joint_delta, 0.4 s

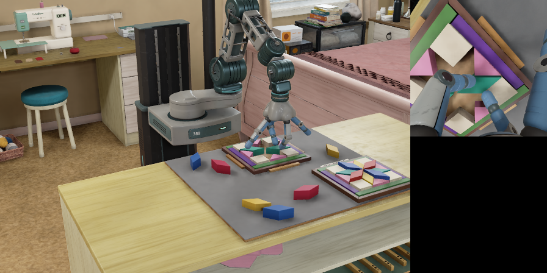R joints -77 74 15 119 0 47 3, 432 180 54, 0 0 -100, 100 0 0, 21, tips 0 -20 158, 123 0 139, 0 20 157, -124 0 138. Torso joints 590. Base. Camera 1927 -815 825, -83 40 -38, 44 90 -3

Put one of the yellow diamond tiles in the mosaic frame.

R500497490497500513498501t500500500i501500499m500500500r499500500 B500500500
